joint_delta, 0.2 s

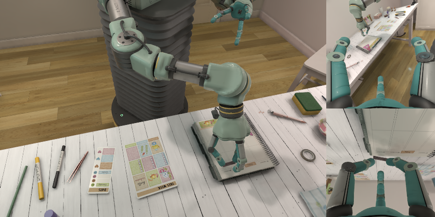R joints 75 40 -75 62 -152 89 153, 692 -428 74, 37 -27 -89, 87 44 23, 32, tips 0 -24 146, 21 12 146, -21 12 147. L joints 30 39 -25 124 -105 69 -132, 428 50 200, 16 -94 -29, -97 -20 12, 142, tips 0 82 147, 71 -41 147, -71 -41 147. Torso joints 290. Camera 721 -786 632, -41 53 -74, 79 62 1

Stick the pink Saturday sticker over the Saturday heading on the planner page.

R508417510353536470431501t500500500i500500500m500500499 L500500500501500500501500
